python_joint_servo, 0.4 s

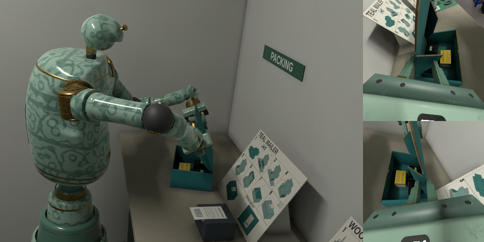R joints 106 33 -124 104 9 1 48, 519 1 184, 30 81 -50, 88 -4 46, 16. L joints 32 36 -7 94 122 -99 -59, 521 228 179, 24 -83 -51, -88 3 -47, 44. Torso joints 328. Base. Camera 359 -1589 869, 4 94 -34, 100 -1 10
right.servo_j([1.852, 0.573, -2.166, 1.820, 0.154, 0.011, 0.844])
right.gripper.move(0.016)
left.servo_j([0.562, 0.632, -0.121, 1.642, 2.129, -1.733, -1.037])
left.gripper.move(0.044)
torso.move(0.328)
base.move(0.000, 0.000, 0.000)

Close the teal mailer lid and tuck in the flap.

right.servo_j([1.582, 0.675, -1.966, 1.957, -0.040, -0.309, 0.717])
right.gripper.move(0.008)
left.servo_j([0.305, 0.515, 0.083, 1.787, 2.011, -1.616, -1.404])
